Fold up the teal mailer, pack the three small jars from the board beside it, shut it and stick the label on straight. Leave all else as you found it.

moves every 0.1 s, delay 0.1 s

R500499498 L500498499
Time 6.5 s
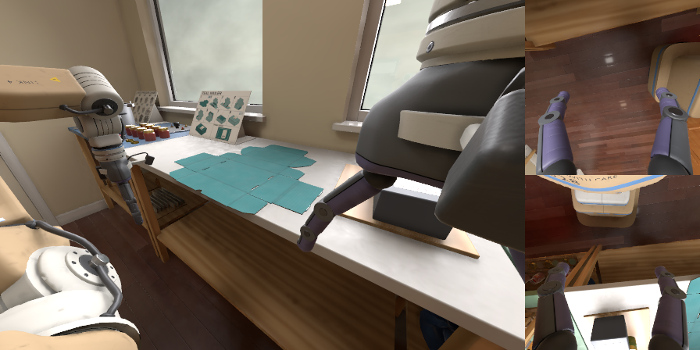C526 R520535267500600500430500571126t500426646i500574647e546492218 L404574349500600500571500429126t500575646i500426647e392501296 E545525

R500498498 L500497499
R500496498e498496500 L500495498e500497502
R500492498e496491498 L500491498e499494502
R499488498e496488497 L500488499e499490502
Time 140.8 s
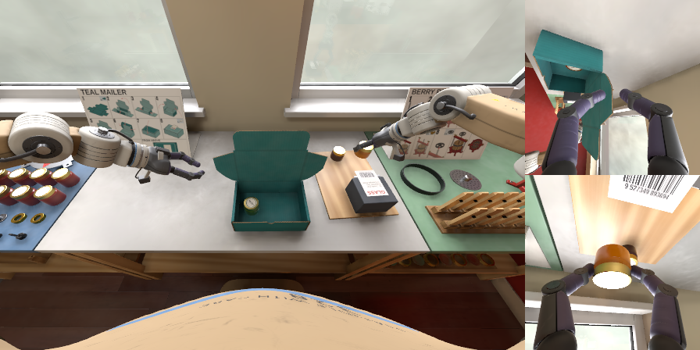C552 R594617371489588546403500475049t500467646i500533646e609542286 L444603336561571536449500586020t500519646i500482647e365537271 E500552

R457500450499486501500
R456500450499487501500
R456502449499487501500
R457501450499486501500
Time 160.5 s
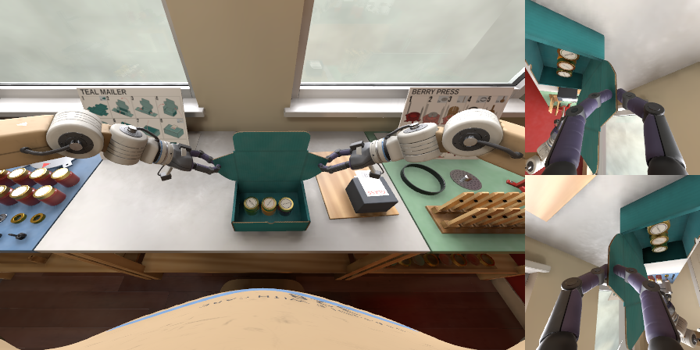C552 R544603339439570538447500415000t500492645i500508646e623547271 L458603339560570539445500584002t500511647i500493647e372538279 E500552

R487500476502511503500 L513500476502489497500i500515492
R481500476503512503500e501506497 L518500477503488497500t500486494e506508505
R477501479503512503500 L523501480503488497500i500514493e514508514
R475502482502512503500 L525502483503488497500t500488495
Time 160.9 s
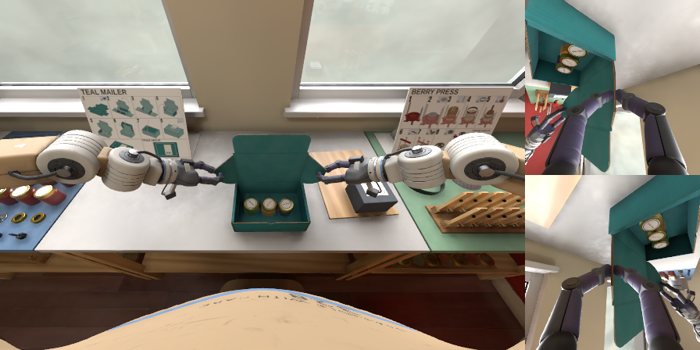C552 R539604331444566550434501425000t500493645i500507646e626549267 L462604330555567551432499574000t500510645i500495645e371542278 E500552

R476503487502510503500 L524503488502490497500i500516492
R478505489502508503500 L523504490502492498500
R484510486503504503500 L517509487503495497500
R491514482504501503500t500510496i500480489 L509513484504499497500
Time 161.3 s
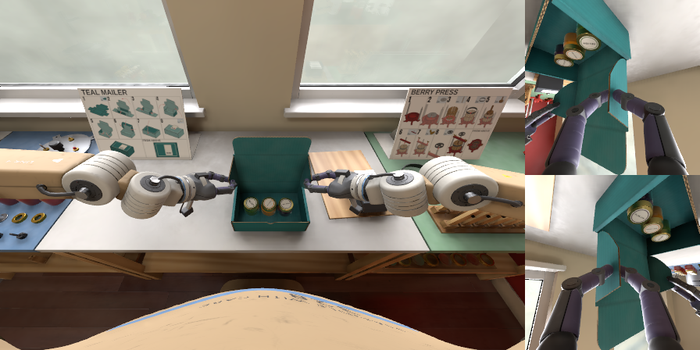C552 R530606325451562561422500437000t500493644i500509647e621556271 L471606324548563561422500562000t500508644i500493647e380547286 E500552

R495518481504499503500 L503517483504501497500t500491496i500520489
R497521482504498503500 L500520484505501496500
R500521486504497503500 L496519488505501497500
R502520490503497503500 L494518491504502498500
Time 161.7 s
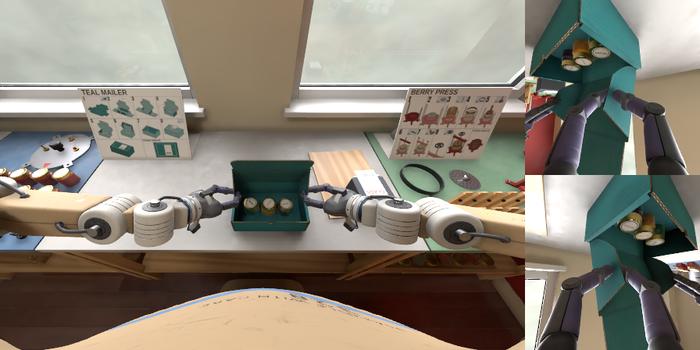C552 R529612319449557565421500439000t500493644i500510648e623566262 L473613318550557565420501560000t500508644i500492648e378565277 E500552

R502514494502498501500 L496511495503502498500
Rt500508497i500479488 L499504498t500492497i500521488
hold
R498502499
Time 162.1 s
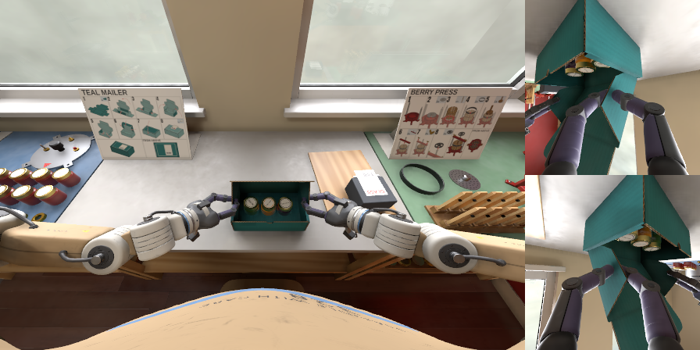C552 R530617316447553566422500438000t500494644i500509647e624570256 L471618316552553567421500562000t500507644i500492647e376572270 E500552

R498502499500499500500 Lt500495498i500516492
L500499500500501500500t500498500i500506498
L500501498t500501500i500499500
L500508488500501500500t500503500i500497500e501507495
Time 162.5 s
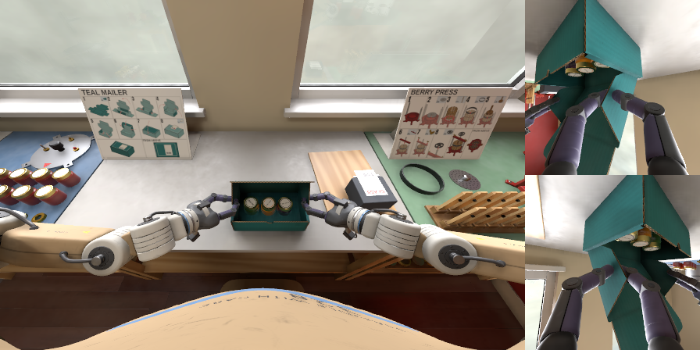C552 R530617316447553566422500438000t500494644i500509647e624570256 L471618316552553567421500562000t500507644i500492648e376572270 E500552

L497515478t500505500i500495499
L481509480t500519501i500481499
Rt500507498i500478488 L464497493500501500500t500524501i500479499
L464489514500508503500t500516501
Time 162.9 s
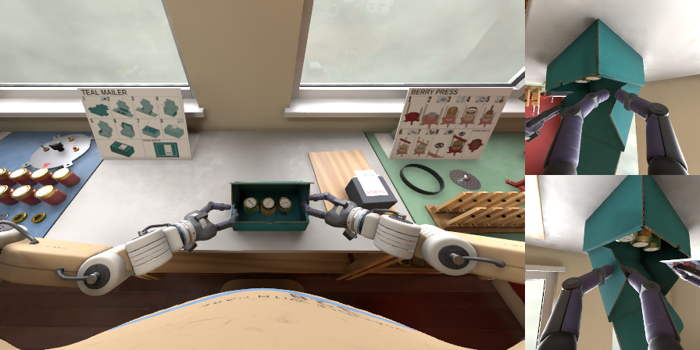C552 R530617316447553566422500438000t500494644i500509647e623571256 L468622309553553566422500563014t500515644i500485647e373575264 E500552

L469486532500515507500t500506501i500492500
L478476537498519511500
L490459532497521512500
L502447523497521513500e508447527
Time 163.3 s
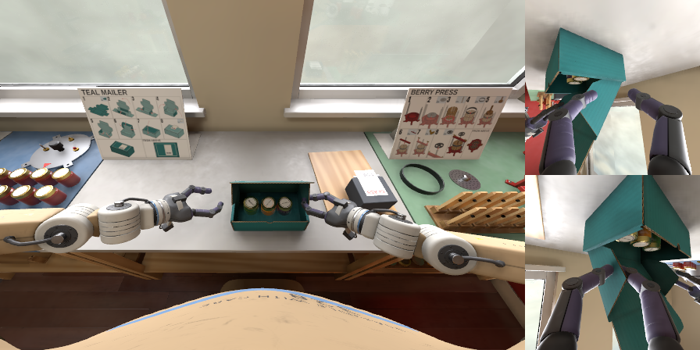C552 R531617316447553566422500438000t500494645i500509647e624571256 L456615319560558556435493576046t500532646i500469647e363553265 E500552

L513442514497519512500e516450531
L520441509498518512500e522452530
L524442506498518511500e529452529
L535450504498518511500
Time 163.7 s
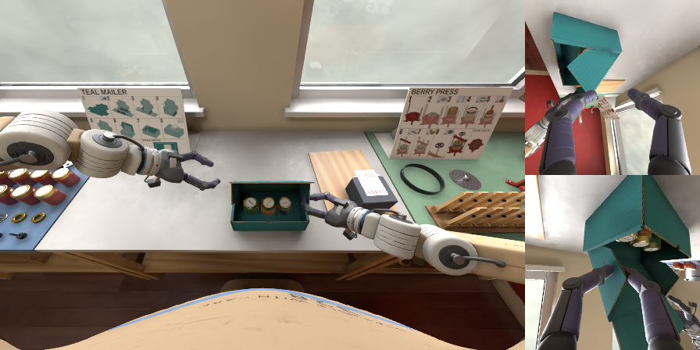C552 R530617316447553566422500438000t500494645i500509647e624570255 L460592326562570536462487591046t500531646i500469647e368532275 E500552

L548464500499517510500
Ri500478487 L558480497499515508500
L561492494499513507500
L555506488500510506500
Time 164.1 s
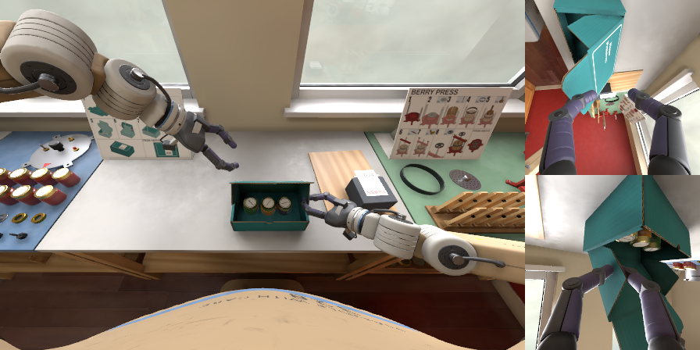C552 R530617316447553566422500438000t500494645i500509647e624571255 L479578326558579519488486598046t500531646i500469647e389517290 E500552

L546521482500507504500
L529524480501504502500e528509511
L511516482504502500500e510506504
L501512483506500499500e500505501
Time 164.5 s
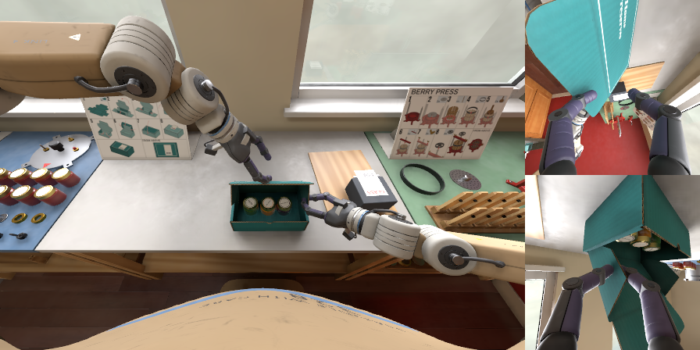C552 R530617316447553566422500437000t500494645i500509647e623571255 L499584320554583512500486599046t500531646i500469647e408517297 E500552

L499515482506500499500i500499500
Rt500506498i500477486 L499519485508500500500
L499521489512500500500i500496500
L498521494514500500500i500494501
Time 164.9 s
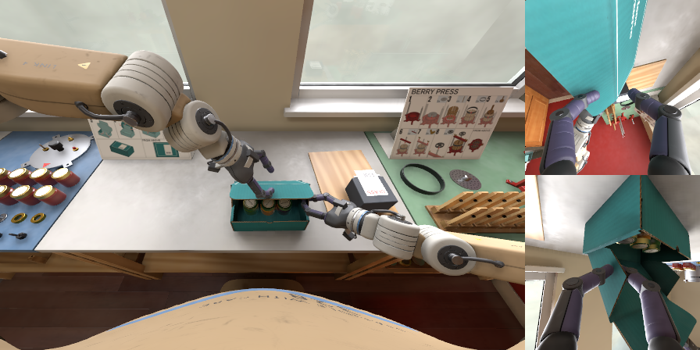C552 R530618316447553566422500437000t500494645i500509647e623571255 L500590314555581519500477597042t500531646i500473646e409519298 E500552

L498519498515500500500i500493502
L498516501514500500500i500492502
L498513503513500500500i500491502
L498511505512499500500
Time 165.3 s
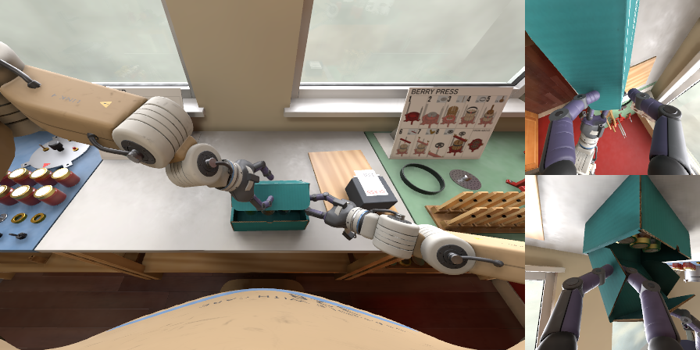C552 R530618316447553566422500437000t500493645i500509647e623571255 L500598313555576535501457591042t500531646i500473645e411525300 E500552

L498509506511499500500i500491502
L498509507500500501500i500493502
L498509509484500501500
L498509510473500500500i500498501e491499498
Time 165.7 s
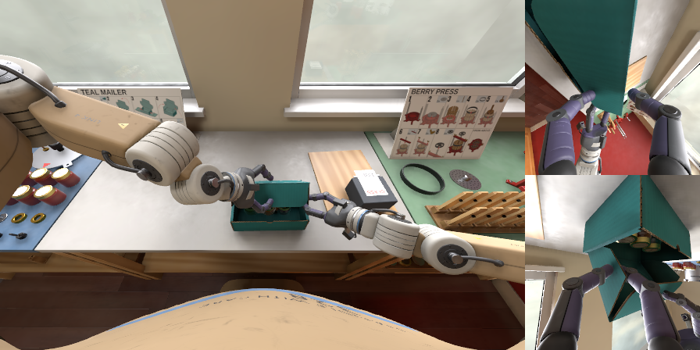C552 R530618316447553566422500437000t500493645i500509647e623571256 L500602316555572543501449586050t500531646i500465647e412530301 E500552

L498509509470500500500i500501501
L498506506478500500500i500503500
Lt500498499i500503499
L498500500498499500500t500493499i500510498
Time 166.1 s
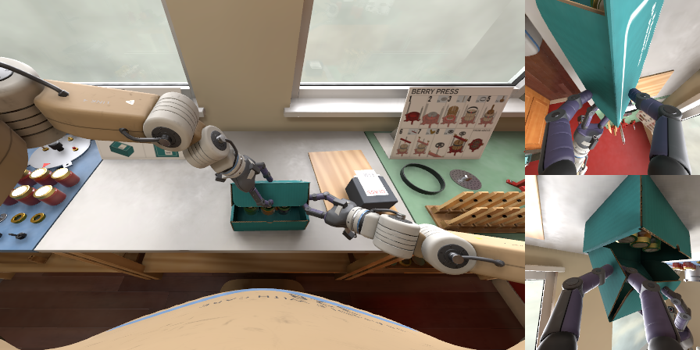C552 R530617316447553566422500437000t500493645i500509647e623571255 L500606318555583513501484599054t500532646i500461648e410530300 E500552

Li500511498
hold
R499499498500499500500t500503499i500489495 L498500500500500500500
R499499499t500499500i500501500
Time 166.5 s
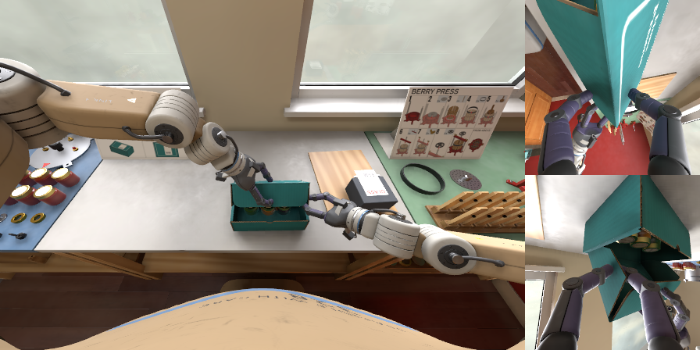C552 R530617316447553566422500437000t500493645i500509647e623571255 L500606319555583511500486599052t500531646i500462647e410530300 E500552

R499504492t500498500i500502500
R500513480t500495500i500504499 Li500509499
R512512478t500488500i500511499 L498500499t500497499i500507499
R530501487t500486500 Lt500498499i500505499
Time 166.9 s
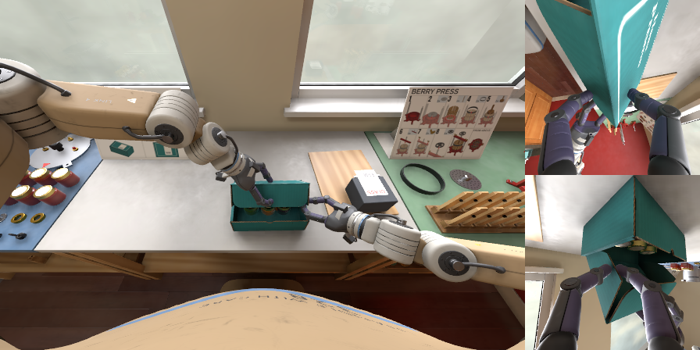C552 R530620312446553565423500436005t500490645i500512647e623572252 L500606319555583511500486599051t500530646i500462647e410530300 E500552

R538492498t500491501 L498502500i500504500
R535487506i500503500 L498504500502499500500t500498500i500502500
R532485511 L498508497506498500500i500504500
R530485511 L498514492510498500500t500497500i500507499
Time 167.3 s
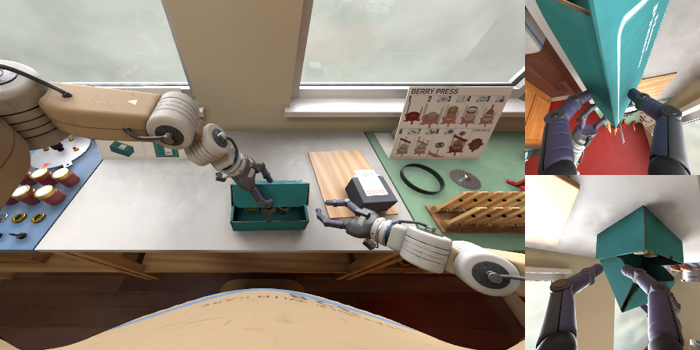C552 R544619311446553566423500437027t500478646i500521647e631561245 L500606319555583512500485599052t500530645i500462647e410531301 E500552

R522488508 L498518489514499500500i500508499
R509494503 L498518489516500501500
L498519490515500501500i500507500
R499498500 L498518491513500500500t500498500i500506500
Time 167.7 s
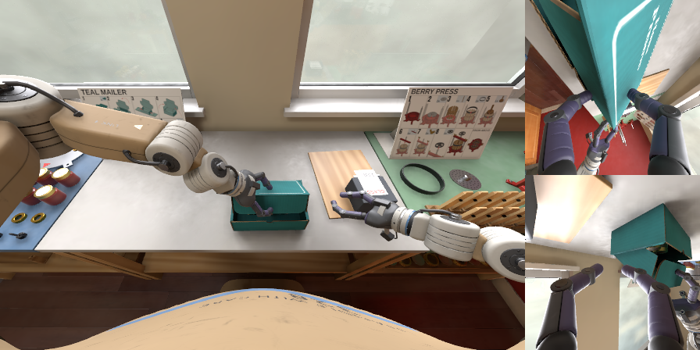C552 R554615314446553565423500437027t500478646i500521647e635552242 L500613315554579528499467594051t500530646i500462647e410536301 E500552

L498516492511499500500t500499500
L498514493507499500500
L499510487498500500500t500497500i500509499
L499504477486500500500t500495499i500511498
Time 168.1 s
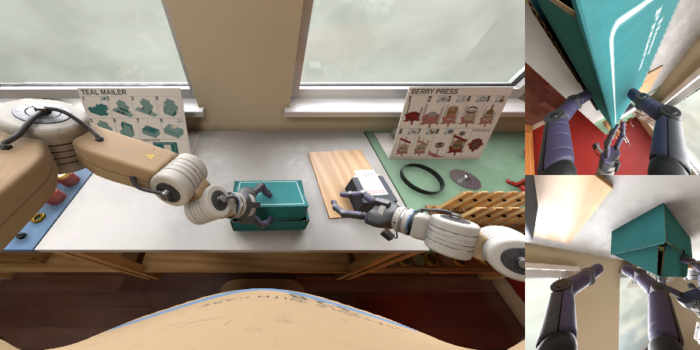C552 R554614314446553565423500437027t500478646i500521647e635552242 L500619312554574541499452588053t500531646i500461647e412545301 E500552

L498501477484500500500t500493499
L498499488492500500500t500502500i500498501
Lt500504500i500496501
L499499499499500500500t500505500
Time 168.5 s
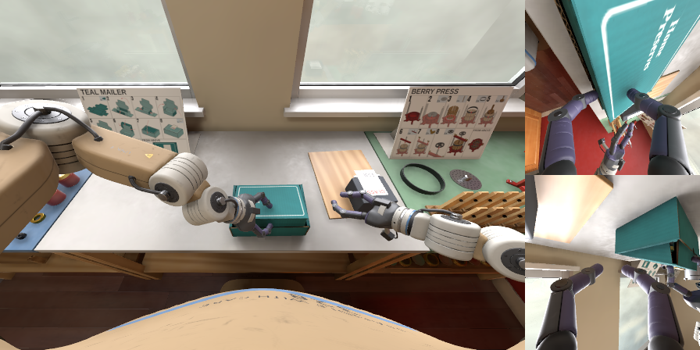C552 R554614314446553565423500437027t500478646i500521647e635552241 L500621304554579529499467594044t500531646i500470646e412544300 E500552

R499499499 Lt500504500
Lt500501500
L499501497498500500500t500501500i500497500
L498506493494500500500
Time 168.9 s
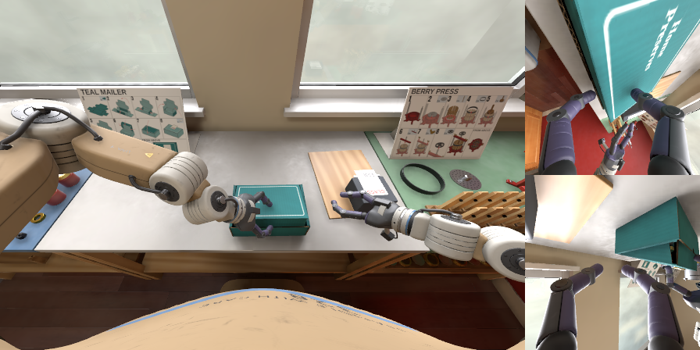C552 R554614314446553565423500437027t500478646i500521647e635552241 L500621304554579528499468595052t500536646i500467647e412544300 E500552

L498511492492500500500i500498500
L498513492492500500500
L499512494494500500500t500497500
L499509496t500496500
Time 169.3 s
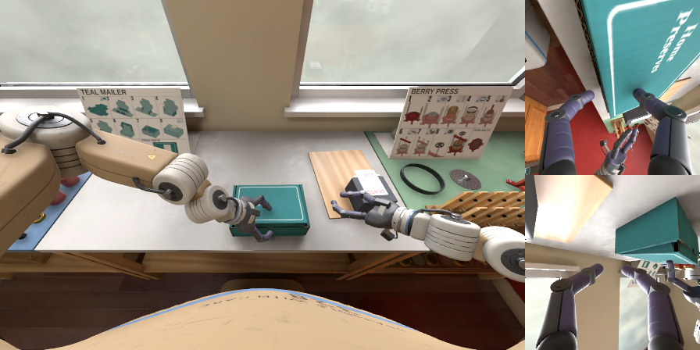C552 R554615314446553565423500437027t500478646i500521647e635552241 L499625301554582520499477597058t500539646i500465647e411546300 E500552

L499507498
Lt500495500
L499496499
L499485499t500495500
